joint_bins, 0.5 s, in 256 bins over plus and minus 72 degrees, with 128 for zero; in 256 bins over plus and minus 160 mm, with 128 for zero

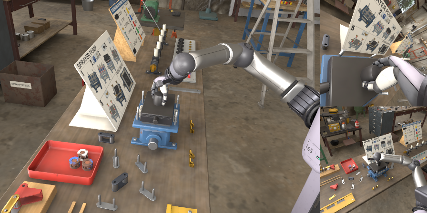R joints 123 45 63 80 -104 -98 97, 567 -306 161, -1 0 -100, 33 -94 0, 39, tips 13 14 104, 20 65 105, 5 65 105, -9 36 47. Torso joints 697. Base. Camera 806 553 677, -23 -82 -52, -97 22 8

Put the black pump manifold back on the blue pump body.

127 129 127 129 128 130 130 77 128 128 128 128 128 128 128 128 128 128 128 128 128 128 128 128
